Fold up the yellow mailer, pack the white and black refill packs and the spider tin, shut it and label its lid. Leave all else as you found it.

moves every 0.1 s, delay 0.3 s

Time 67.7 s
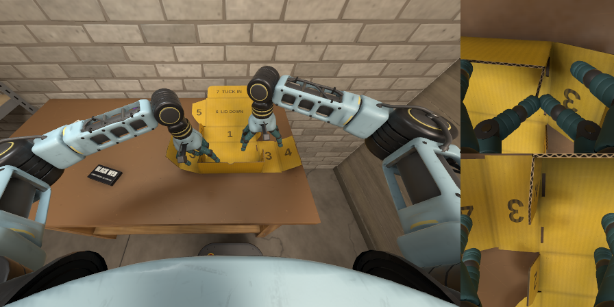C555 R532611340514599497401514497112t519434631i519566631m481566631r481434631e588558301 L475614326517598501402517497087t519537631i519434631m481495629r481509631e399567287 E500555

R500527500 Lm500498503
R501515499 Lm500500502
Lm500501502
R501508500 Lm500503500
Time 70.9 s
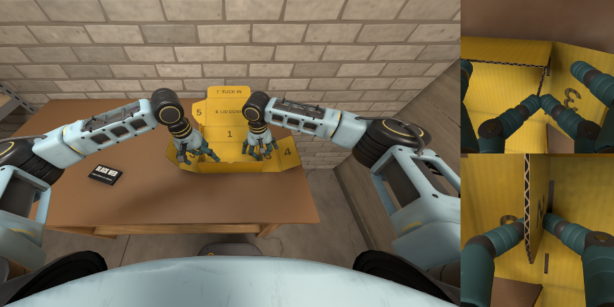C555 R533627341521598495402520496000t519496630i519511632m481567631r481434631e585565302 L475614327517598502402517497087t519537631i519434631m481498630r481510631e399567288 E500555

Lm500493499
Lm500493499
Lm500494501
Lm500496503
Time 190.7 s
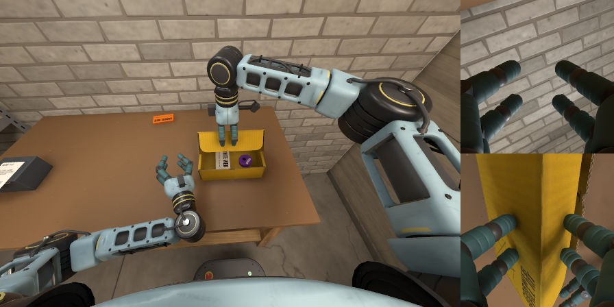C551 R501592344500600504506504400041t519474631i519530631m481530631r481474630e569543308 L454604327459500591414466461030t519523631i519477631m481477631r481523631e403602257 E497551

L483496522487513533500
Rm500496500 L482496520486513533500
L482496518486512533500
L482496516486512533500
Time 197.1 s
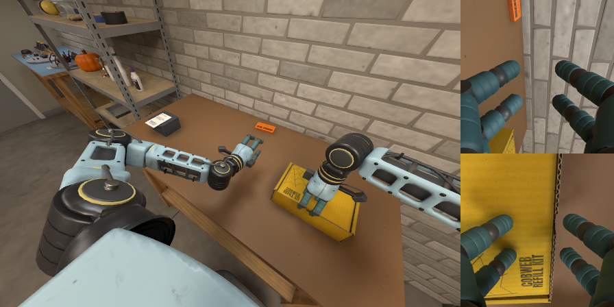C546 R566614308498600498441497419044t519471630i519531631m481531631r481471631e606552244 L527603361557521579512402517030t519523631i519477631m481477631r481523631e422573325 E537546

R562487491t500505500i500496500m500495500r500505500e517492474 L435502531
R569491491501500499500t500503500i500496500m500496500 L434503522
R570493491t500502499i500497499m500497499r500504499 L430504511
R569493491501500499500t500508497i500488496m500488496r500511496 L427504503e478462465
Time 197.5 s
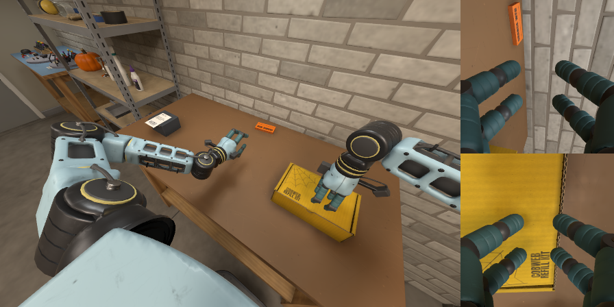C546 R575605307498600498441497419022t519482631i519520631m481520631r481482631e610549239 L511604372558521579512402517030t519523631i519477631m481477631r481523631e410561317 E537546

R568493490501500498500t500502499i500498499m500497499r500503499 L425504500500499500500e482467465
R565493491t500505498i500492497m500492497r500509497 L425503502
R546495493501500498500t500496502i500503502m500505502r500495502 L426504507500499500500
R524497496 L427503513
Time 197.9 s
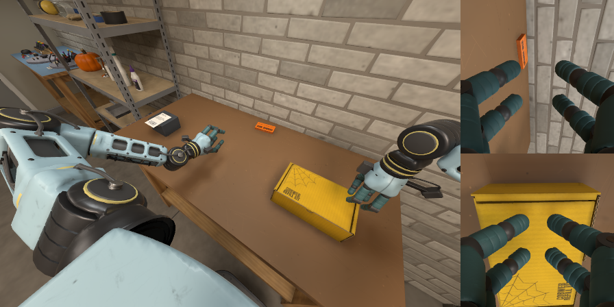C546 R598602305498600499441498419012t519487630i519515630m481514630r481487630e614547230 L487605378558521579512402517030t519523631i519477631m481477631r481523631e401547306 E537546

L427504517
L427504519
R500500499 L427503520
L428503520
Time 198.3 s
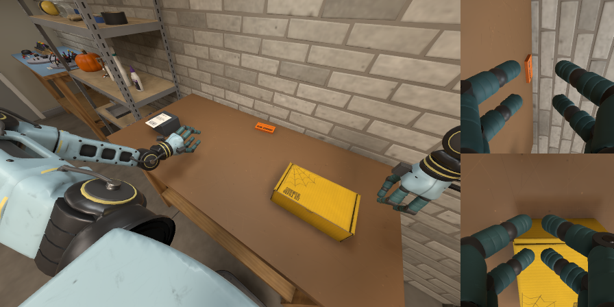C546 R615601303499600500441500419010t519487630i519513630m481513630r481488630e616548226 L461607380557520580512402516030t519523631i519477631m481477631r481523631e397539297 E537546

L429503520500499500500
L429503520
L428503520
L428503520
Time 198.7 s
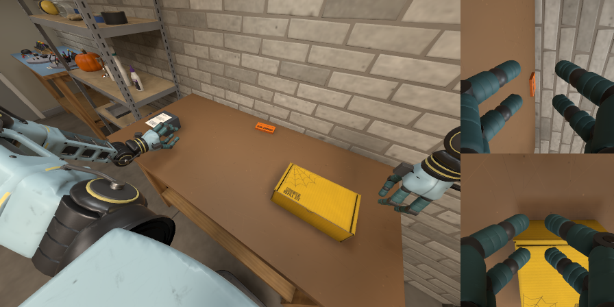C546 R616601303500600500441500419013t519485631i519514631m481515631r481485631e617548226 L436609387557521579512402517030t519523631i519477631m481477631r481523631e398536297 E537546

L428503520500498500500
L433504522
L457511529
L484517534
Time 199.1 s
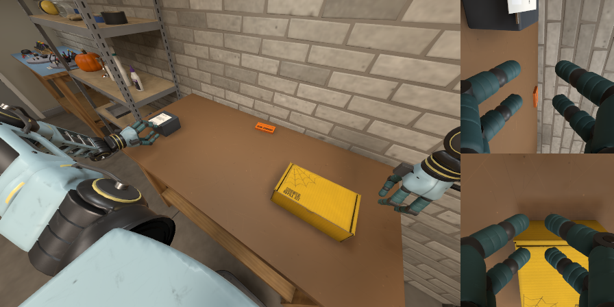C546 R616601303500600500441500419013t519485631i519514631m481515631r481485631e617548226 L410610394557521579512402517030t519523631i519477631m481477631r481523631e400542303 E537546

L501515527
L504508515
hold
hold
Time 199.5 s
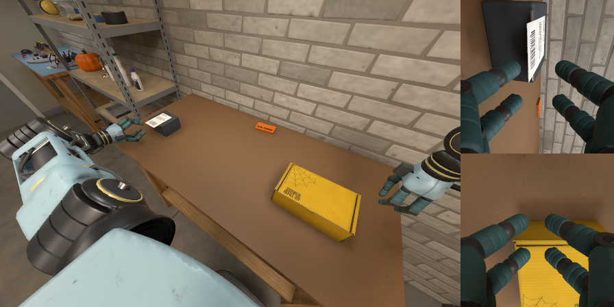C546 R616601303500600500441500419013t519485631i519514631m481515631r481485631e617548226 L393614403557522579512402518030t519523631i519477631m481477631r481523631e405560312 E537546

hold
hold
hold
hold
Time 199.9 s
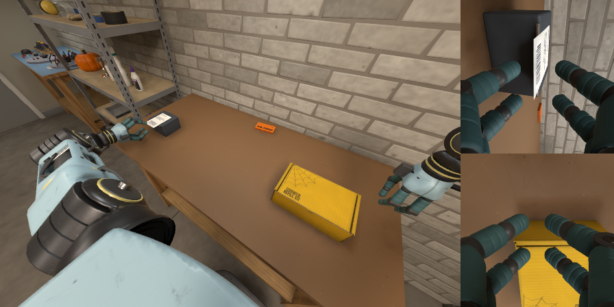C546 R616601302500600500441500419013t519485631i519514631m481515631r481485631e617548226 L394616407556521580512402517030t519523631i519477631m481477631r481523631e407566314 E537546

L502498498
hold
hold
hold
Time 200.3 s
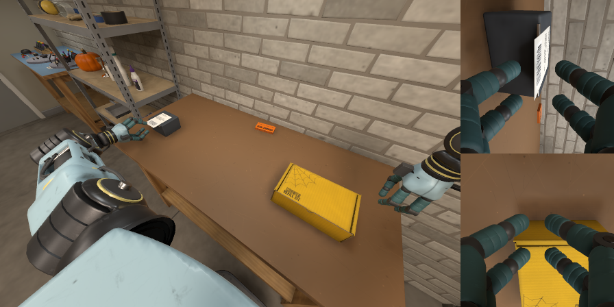C546 R616601302500600500441500419013t519485631i519514631m481515631r481485631e617548226 L394616407556521580512402517030t519523631i519477631m481477631r481523631e407566314 E537546

hold
L506501507t500498500i500503500m500503500r500497500
L511503514t500490497i500516495m500516495r500484495
L516505520t500497500i500505499m500505499r500495499
L517504520t500488496i500518493m500518493r500482493e527542511
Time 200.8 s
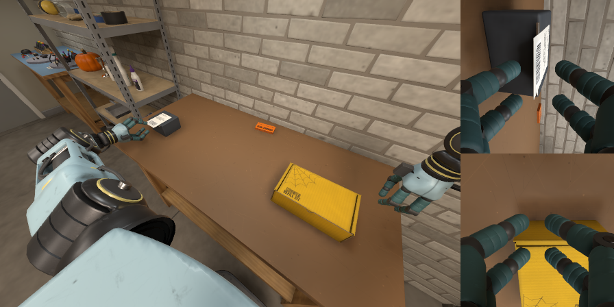C546 R616601302500600500441500419013t519485631i519514631m481515631r481485631e617548226 L394616407556521580512402517030t519523631i519477631m481477631r481523631e407565314 E537546

L514502513t500503502i500494503m500494503r500506503e524537508
L506501504500500500500i500492503m500492503r500507503e516523504
Le505508501
hold
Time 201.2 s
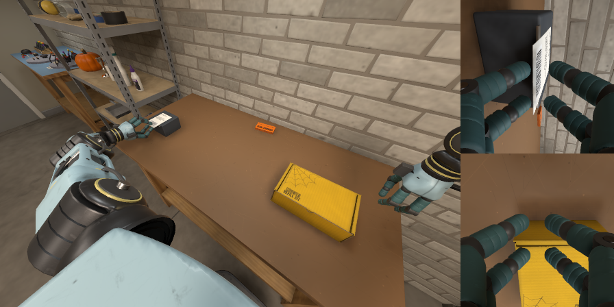C546 R616601303500600500441500419013t519485631i519514631m481515631r481485631e617548226 L399617414556521580512402517012t519516629i519488628m481488628r481513628e413573317 E537546

hold
hold
hold
hold
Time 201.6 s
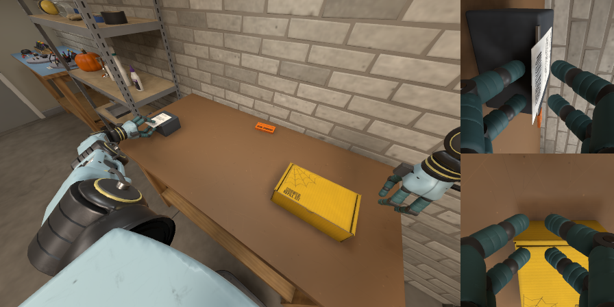C546 R616601302500600500441500419013t519485631i519514631m481515631r481485631e617547226 L400618415557521580512402517023t519520631i519481631m481481631r481519631e416579317 E537546

Lt500495500i500505500m500505500r500495500
hold
Lt500495500i500505500m500505500r500495500
Lt500495500i500505500m500505500r500495500
Lt500495500i500505500m500505500r500495500
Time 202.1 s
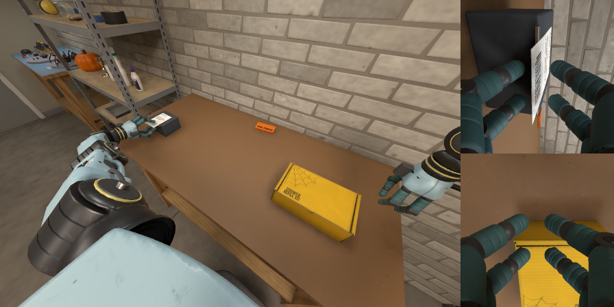C546 R616601302500600500441500419013t519485631i519514631m481515631r481485631e617547226 L400618415557521580512402517019t519518631i519482631m481482631r481518631e416579317 E537546

Lt500495500i500505500m500505500r500495500
Lt500495500i500505500m500505500r500495500
Lt500495500i500505500m500505500r500495500
Lt500495500i500505500m500505500r500495500
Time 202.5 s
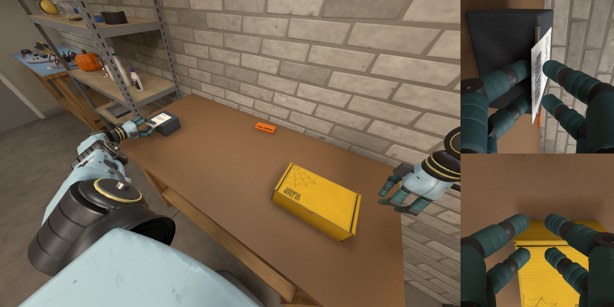C546 R616601302500600500441500419013t519485631i519514631m481515631r481485631e617547226 L400618415557521580512402517007t519511631i519488631m481488631r481512631e416579317 E537546

Lt500499500i500501500m500501500r500499500
Lt500494497i500509496m500509496r500491496
Lt500488493i500518490m500517490r500483490
Lt500485491i500522486m500523486r500477486
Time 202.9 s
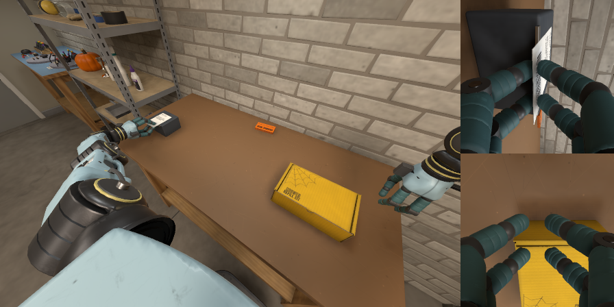C546 R616601302500600500441500419013t519485631i519514631m481515631r481485631e617547226 L400618415557521580512402517000t519507632i519492631m481492631r481507631e416579318 E537546

Li500521487m500521487r500479487
Lm500520488
L499494499i500520488r500480488e494486500
L499485499e484465500
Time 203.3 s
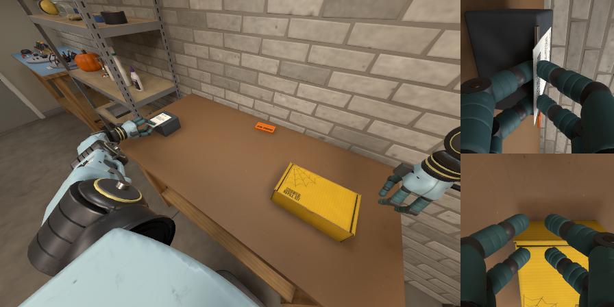C546 R616601302500600500441500419013t519485631i519514631m481515631r481485631e617547226 L400618415556521580512402517000t519505630i519494630m481494630r481505630e416579317 E537546

L499475499
L498468497
L498463495
L498457494
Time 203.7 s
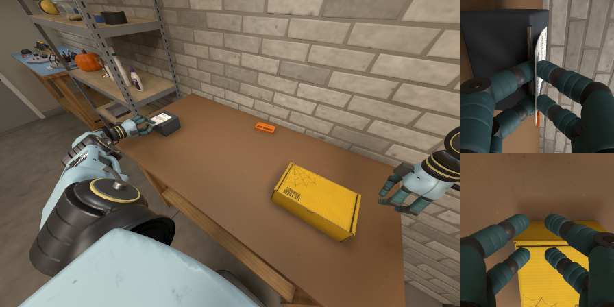C546 R616601302500600500441500419013t519485631i519514631m481515631r481485631e617547226 L400615416557521580512402517000t519505630i519494630m481494630r481505630e414574318 E537546

L499462494
L500475495
L500489497
hold
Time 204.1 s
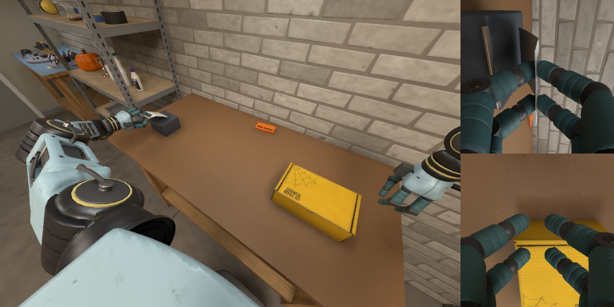C546 R616601302500600500441500419013t519485631i519514631m481515631r481485631e617547226 L399603415556521580512402517000t519505630i519494630m481494630r481505630e406559313 E537546

hold
hold
R500499498
hold
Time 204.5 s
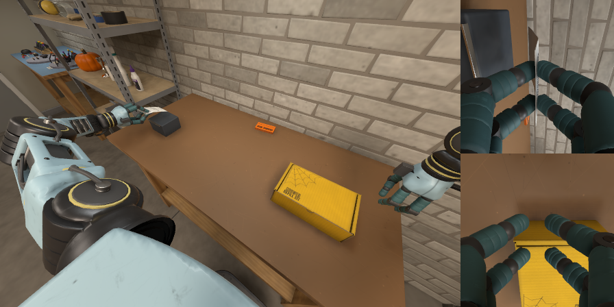C546 R616601303500600500441500419013t519485631i519514631m481515631r481485631e617547226 L399599415556521580512402517000t519505630i519494630m481494630r481505630e403555310 E537546

hold
L500499498
Lt500487493
hold
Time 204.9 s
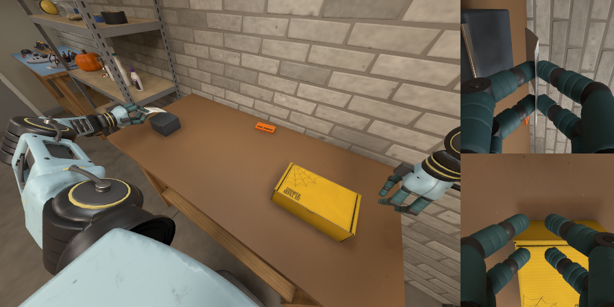C546 R616600303500600500441500419013t519485631i519514631m481515631r481485631e617547226 L399599415557521580512402517000t519505630i519494630m481494630r481505630e403555310 E537546

hold
L519499487
L539499475
L554498465
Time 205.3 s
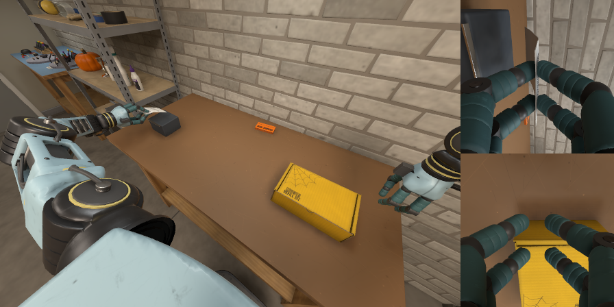C546 R616600303500600500441500419013t519485631i519514631m481515631r481485631e617547226 L399599414557521580512402517000t519505630i519494630m481494630r481505630e403555310 E537546

L559497461
L560498461
L560499463499501501500
L560500465
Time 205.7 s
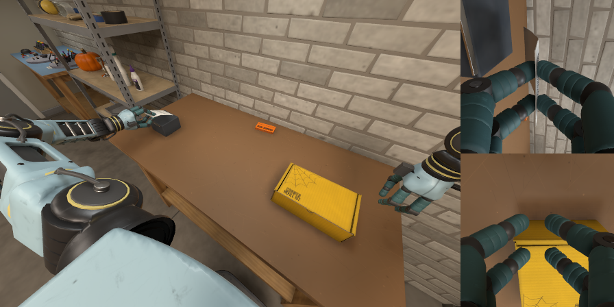C546 R616600302500600500441500419013t519485631i519514631m481515631r481485631e617547226 L412599407556521580512402517000t519505630i519494630m481494630r481505630e398548301 E537546

L561500466e492506476
L562500468e492517478
L561500471e492525479
L553500477e494532484
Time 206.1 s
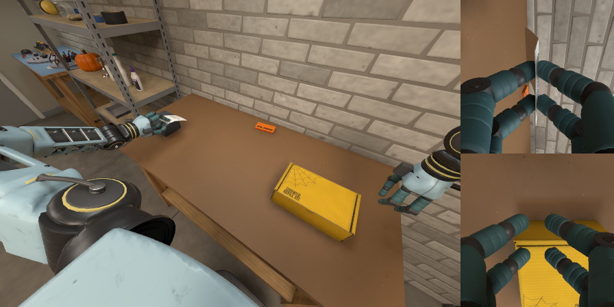C546 R616601303500600500441500419013t519485631i519514631m481515631r481485631e617547226 L432599395555522580513402518000t519505630i519494630m481494630r481505630e394543290 E537546

L544500482
L538499485499502500500e499538489
L538498485e500510503
L547498484500502500500
